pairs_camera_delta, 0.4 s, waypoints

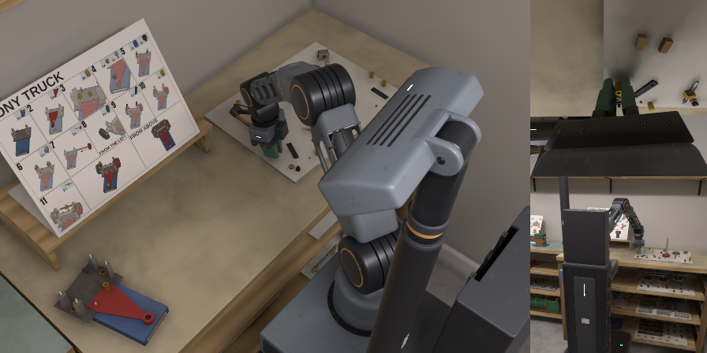R 20 -67 1577, 18 70 69, 44 -68 58, 12. Base. Camera 1186, 0 -65 -76

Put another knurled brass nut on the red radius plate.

position x=-92 y=+59 z=-100 rotation rx=+0.0 ry=+0.3 rz=+0.4 grip=-3 | base forward=+0 left=+0 turn_left=+0.0
